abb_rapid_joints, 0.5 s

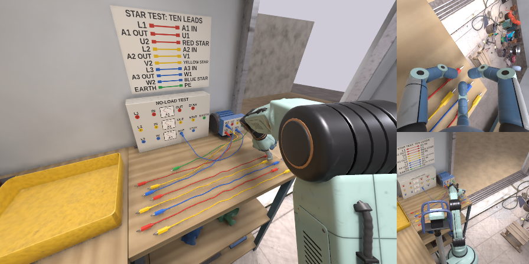R joints 28 11 95 -37 52 147, 434 -366 883, -3 -62 -79, -89 -35 31, 22, tips 0 -19 133, 16 9 133, -16 9 133. Torso joints 40. Base. Head -24 30. Camera 100 173 1307, 79 -35 -51, -41 -91 0
MoveAbsJ [28.0,10.7,94.6,-36.8,51.8,147.2], vmax, fine, tool0;
g_MoveTo 21.8;
Set_thumb [0.0,-19.2,132.9];
Set_index [16.5,9.3,133.0];
Set_middle [-16.1,9.2,132.6];
Set_torso [40.2];
Set_base [0.0,0.0,0.0];
Set_head [-24.1,30.5];

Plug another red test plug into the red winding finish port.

MoveAbsJ [28.1,13.1,95.5,-38.3,49.7,150.2], vmax, fine, tool0;
Set_thumb [0.0,-19.3,132.8];
Set_index [15.8,8.9,133.1];
Set_middle [-15.8,9.7,132.5];
Set_head [-24.0,30.5];
